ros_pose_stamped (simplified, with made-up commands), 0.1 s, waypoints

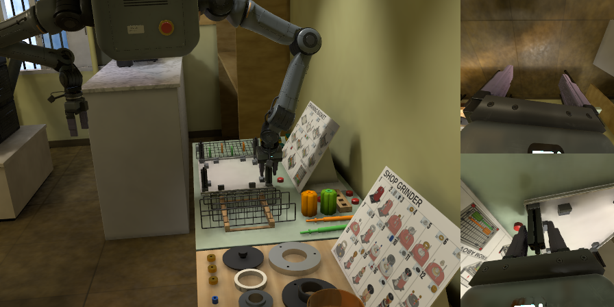R 27 -410 68, 40 -5 -91, 9 100 -1, 40. L 251 311 251, 0 0 -100, 96 -28 0, 94. Base. Camera -1559 18 742, 93 -16 -34, -19 -98 -4
right_pose: {position: {x: 0.0274, y: -0.4102, z: 0.0685}, orientation: {x: 0.045, y: 0.977, z: -0.015, w: 0.206}}
right_gripper: {position: 0.0404}
left_pose: {position: {x: 0.2506, y: 0.3106, z: 0.2513}, orientation: {x: 0.801, y: 0.598, z: -0.002, w: 0.001}}
left_gripper: {position: 0.0940}
base: {forward: 0.0000, left: 0.0000, turn_left: 0.000}

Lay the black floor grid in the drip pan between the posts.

right_pose: {position: {x: 0.0266, y: -0.4108, z: 0.0905}, orientation: {x: 0.049, y: 0.977, z: -0.012, w: 0.206}}
left_pose: {position: {x: 0.2508, y: 0.3096, z: 0.2509}, orientation: {x: 0.802, y: 0.598, z: 0.000, w: 0.002}}
base: {forward: 0.0003, left: 0.0005, turn_left: 0.000}
